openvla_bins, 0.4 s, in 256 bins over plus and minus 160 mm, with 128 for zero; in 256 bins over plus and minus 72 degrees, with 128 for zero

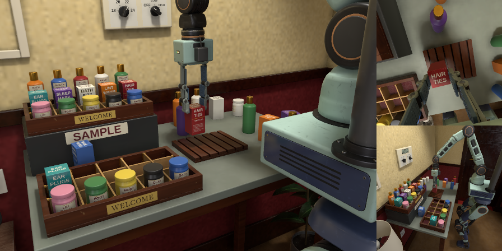R 18 -63 920, 3 94 34, 86 -20 47, 45. Base. Camera 1192, -2 -94 -33

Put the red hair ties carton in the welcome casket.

90 158 48 128 130 129 80 128 128 128
